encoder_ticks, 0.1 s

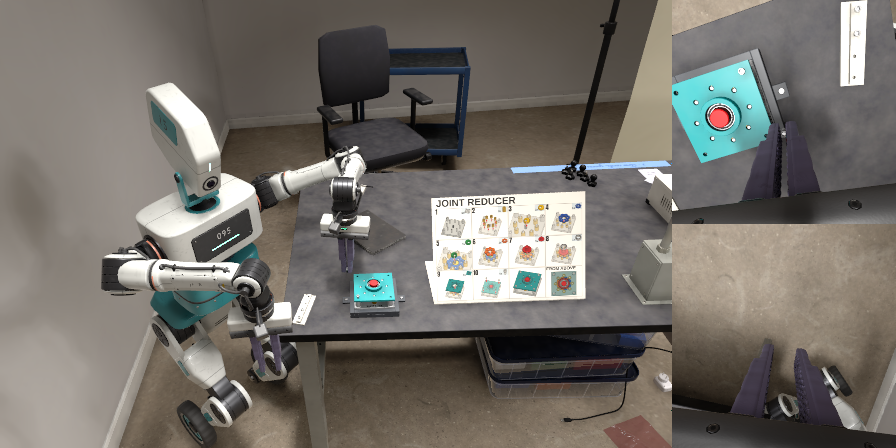R joints 127 21 -122 60 128 -94 74, 556 -195 120, 0 0 -100, -69 -73 0, 25. L joints 115 38 -91 92 111 -103 -2, 458 182 102, -1 -1 -100, -85 -53 1, 7. Torso joints 210. Base. Camera 1173 -584 990, -57 59 -57, 74 67 -6
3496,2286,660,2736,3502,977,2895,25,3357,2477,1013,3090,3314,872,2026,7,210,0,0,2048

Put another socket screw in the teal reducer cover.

3496,2285,660,2733,3503,976,2894,25,3341,2504,1006,3077,3285,873,1918,0,210,0,0,2048
